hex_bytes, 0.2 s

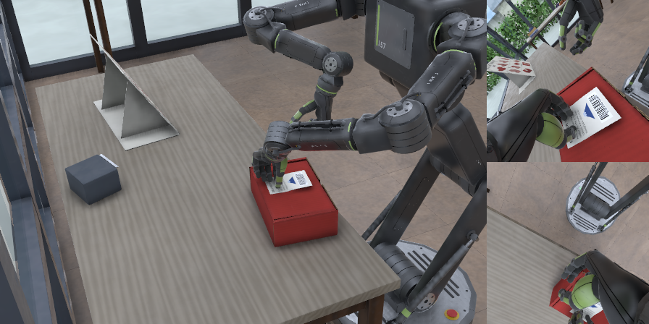R 92 826 1451, -85 50 -18, 48 87 12, 18, tips 15 30 124, 23 63 125, 6 64 125, -10 40 66, -22 39 60. L 29 881 1280, -2 100 1, 22 1 -98, 18, tips 15 -32 123, 21 -65 125, 4 -66 125, -12 -67 122, -28 -69 110. Base. Camera 975, -4 54 84, 100 7 0

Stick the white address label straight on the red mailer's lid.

800800805800800800CEC8008008008008008008008008008008008008008008007F47F67A48107FA7FCA707FF82080580B7EE80E800800800800800800800800800800800800
